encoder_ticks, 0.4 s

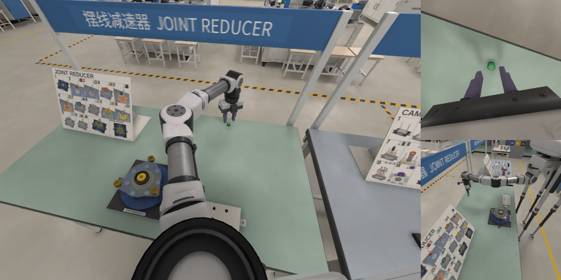R joints -11 89 95 58 88 85 122, 871 -206 847, 0 0 -100, 19 -98 0, 37. Torso joints 626. Base. Head -9 49. Camera 247 -12 1415, 65 -10 -75, -15 -99 0
1927,3066,3134,2703,3044,3016,3441,37,626,0,0,2048,1951,2602

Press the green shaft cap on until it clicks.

1943,3060,3135,2679,3048,3008,3450,37,626,0,0,2048,1951,2602
